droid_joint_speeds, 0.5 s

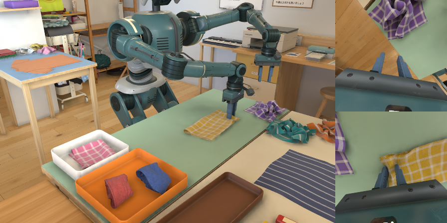R joints 81 5 -97 78 -98 83 72, 453 33 14, 0 -5 -100, 5 -100 5, 22. L joints 114 54 -123 100 103 -75 -11, 468 295 119, -1 0 -100, -77 -63 1, 35. Torso joints 293. Base. Camera 1028 -982 565, -62 66 -42, 73 69 -1

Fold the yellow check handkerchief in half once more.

[0.02, -0.02, -0.03, -0.02, 0.00, 0.06, 0.01, 0.92, 0.00, 0.00, 0.00, 0.00, 0.00, 0.00, 0.00, 0.69, 0.000, 0.000, 0.000, 0.000]
